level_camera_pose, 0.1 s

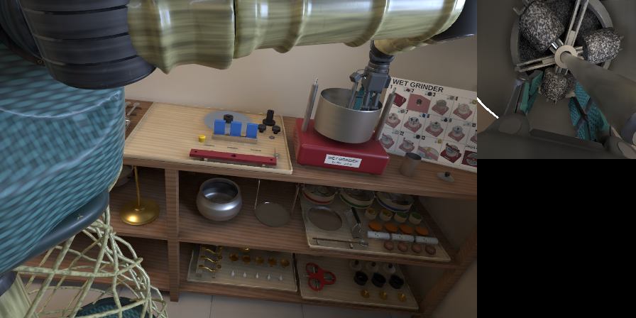R 482 382 985, 6 100 8, 10 -8 99, 60. Base. Camera 581, 5 54 84, 100 -10 0
R621596496506600508510492599060 B500500500

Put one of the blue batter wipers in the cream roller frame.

R614586497505600507509492599055
